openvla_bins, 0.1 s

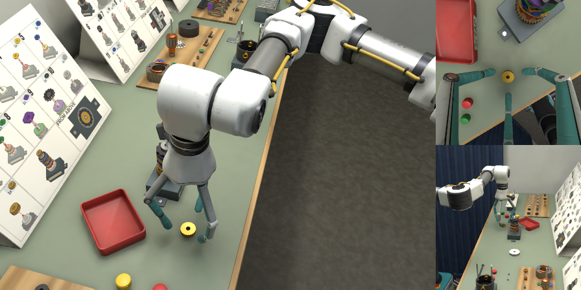R -54 146 733, -5 73 68, 99 -4 12, 63, tips 0 -37 199, 33 20 200, -33 19 200. Base. Camera 643, 5 -73 -68

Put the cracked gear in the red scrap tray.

129 115 116 127 132 133 91 128 128 128 127 127 128 128 128 128 128 128 128
